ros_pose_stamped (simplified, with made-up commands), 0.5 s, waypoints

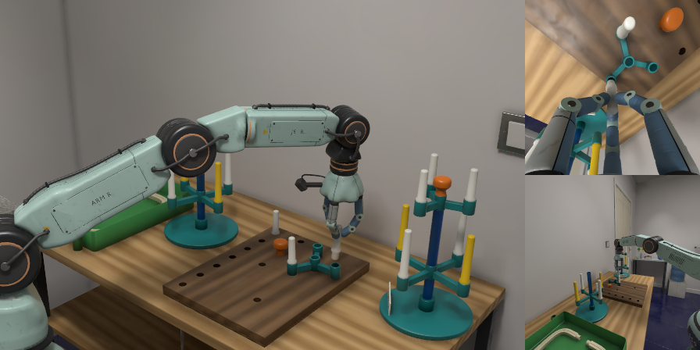R 417 -526 149, 5 2 -100, 98 -19 4, 8, tips 0 -12 145, 10 6 146, -11 6 146. Base. Camera -902 -734 821, 89 26 -38, 29 -96 2
pose: {position: {x: 0.4168, y: -0.5258, z: 0.1486}, orientation: {x: 0.772, y: 0.636, z: 0.027, w: 0.006}}
gripper: {position: 0.0085}
thumb: {thumb_x: 0.0000, thumb_y: -0.0123, thumb_z: 0.1455}
index: {index_x: 0.0102, index_y: 0.0058, index_z: 0.1461}
middle: {middle_x: -0.0110, middle_y: 0.0063, middle_z: 0.1463}
base: {forward: 0.0000, left: 0.0000, turn_left: 0.000}

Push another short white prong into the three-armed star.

pose: {position: {x: 0.4174, y: -0.5266, z: 0.1392}, orientation: {x: 0.774, y: 0.633, z: 0.026, w: 0.012}}
gripper: {position: 0.0208}
thumb: {thumb_x: 0.0000, thumb_y: 0.0106, thumb_z: 0.1306}
index: {index_x: -0.0198, index_y: -0.0102, index_z: 0.1211}
middle: {middle_x: 0.0191, middle_y: -0.0127, middle_z: 0.1203}
base: {forward: 0.0002, left: 0.0000, turn_left: 0.000}
